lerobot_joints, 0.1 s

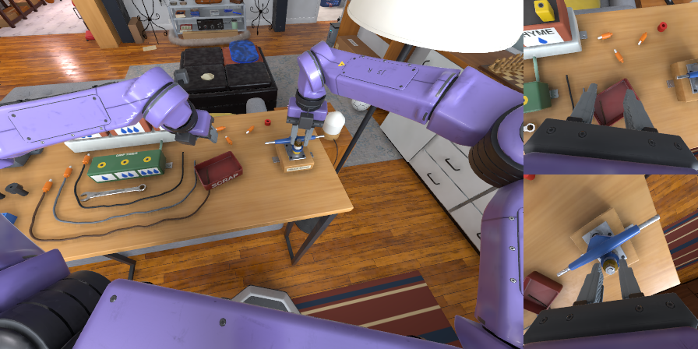R joints 119 11 63 71 95 96 22, 576 -6 103, -1 0 -100, 0 -100 0, 28. L joints 133 66 65 129 57 92 35, 499 253 144, 50 0 -86, 0 -100 0, 45. Torso joints 736. Base. Head 10 54. Camera 142 43 515, 57 8 -82, 17 -99 2
{"right_j1.pos": 118.6, "right_j2.pos": 11.1, "right_j3.pos": 62.9, "right_j4.pos": 71.4, "right_j5.pos": 95.0, "right_j6.pos": 95.9, "right_j7.pos": 21.8, "right_grip.pos": 30, "left_j1.pos": 132.6, "left_j2.pos": 65.8, "left_j3.pos": 65.4, "left_j4.pos": 128.7, "left_j5.pos": 56.9, "left_j6.pos": 92.2, "left_j7.pos": 34.6, "left_grip.pos": 48, "t1.pos": 736.2, "forward.pos": 0.0, "left.pos": 0.0, "turn_left.pos": 0.0, "pan.pos": 9.5, "tilt.pos": 53.9}

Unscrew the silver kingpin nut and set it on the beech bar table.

{"right_j1.pos": 119.0, "right_j2.pos": 10.9, "right_j3.pos": 62.3, "right_j4.pos": 71.5, "right_j5.pos": 95.5, "right_j6.pos": 95.5, "right_j7.pos": 56.6, "right_grip.pos": 30, "left_j1.pos": 132.6, "left_j2.pos": 65.9, "left_j3.pos": 65.4, "left_j4.pos": 128.7, "left_j5.pos": 56.9, "left_j6.pos": 92.2, "left_j7.pos": 34.5, "left_grip.pos": 48, "t1.pos": 736.2, "forward.pos": 0.1, "left.pos": 0.0, "turn_left.pos": 0.0, "pan.pos": 9.5, "tilt.pos": 53.9}
